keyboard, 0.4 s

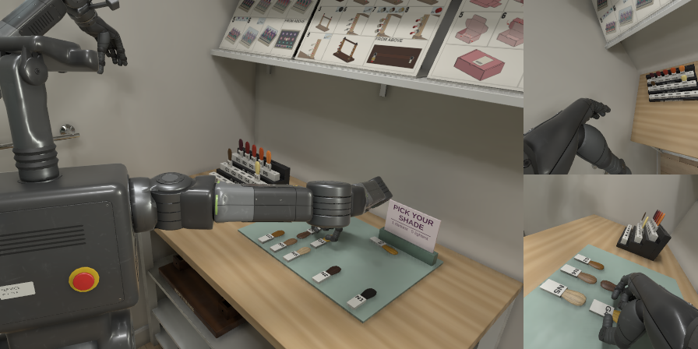R 201 619 971, -28 94 -19, -62 -3 79, 16, tips 17 25 107, 18 69 107, 6 43 74, -10 41 66, -21 39 59. L -422 141 1093, 1 100 8, -20 8 -98, 96, tips 15 12 123, 21 -106 124, 4 -106 125, -13 -107 122, -28 -104 102. Base. Camera 650, 1 39 92, 100 -3 0

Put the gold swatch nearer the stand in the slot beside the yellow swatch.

R> a2
